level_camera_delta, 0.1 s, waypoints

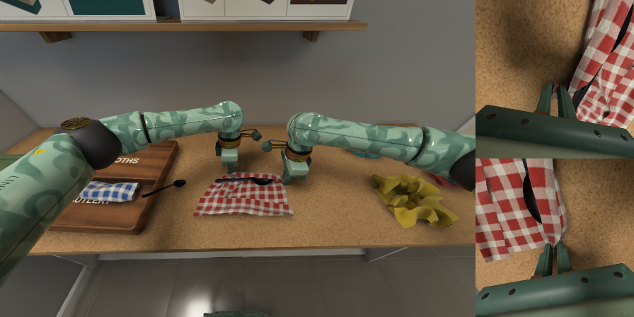R 162 433 322, -2 100 1, 1 -1 100, 10. L -24 432 370, 0 100 0, 1 0 -100, 13. Base. Head 0 46. Camera 1267, 0 72 70, 100 0 0

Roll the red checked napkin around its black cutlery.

R500503501499501500499 L499503501501501500496 B500500500 E501497
